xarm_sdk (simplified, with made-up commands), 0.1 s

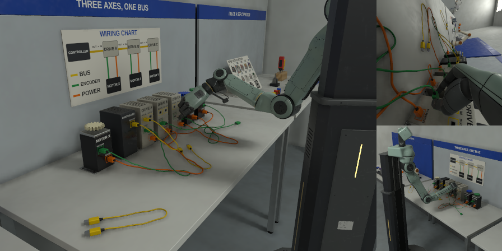R 346 585 97, 31 61 -73, -89 45 0, 7, tips 20 38 149, 21 73 151, 9 54 76, -13 52 67. Base. Camera -1031 438 521, 94 8 -32, 9 -100 0
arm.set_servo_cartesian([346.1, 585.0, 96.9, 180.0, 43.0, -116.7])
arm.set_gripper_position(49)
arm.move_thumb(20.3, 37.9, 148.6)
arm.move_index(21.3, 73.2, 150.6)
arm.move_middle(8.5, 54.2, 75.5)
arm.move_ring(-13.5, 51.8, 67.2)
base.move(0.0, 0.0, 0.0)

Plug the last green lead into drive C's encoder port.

arm.set_servo_cartesian([346.1, 584.8, 96.8, 180.0, 43.0, -116.8])
arm.set_gripper_position(0)
arm.move_thumb(22.0, 46.4, 146.6)
arm.move_index(22.5, 64.6, 148.4)
arm.move_ring(-13.4, 51.2, 67.6)
base.move(-0.1, 0.0, 0.0)
